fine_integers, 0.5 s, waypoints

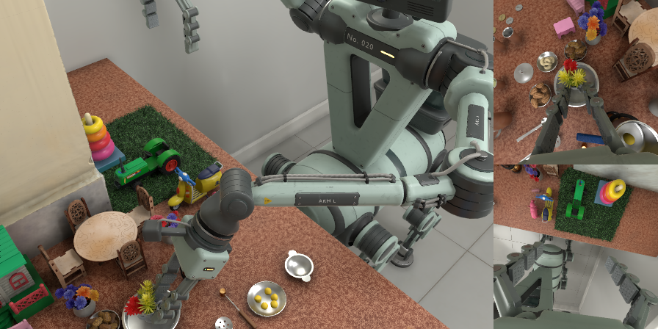R 528 -172 279, 0 0 -100, 0 -100 0, 116. L 796 134 30, 53 -17 -83, -31 -95 0, 24. Camera 936 502 691, -48 -54 -69, -75 66 0
52802,-17246,27944,-31414,6,-13,11600,79629,13351,3047,28843,-4594,8788,2383

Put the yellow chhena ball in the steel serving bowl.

52824,-17291,27921,-31406,6,-6,11599,79617,13342,3029,28843,-4449,8857,4398
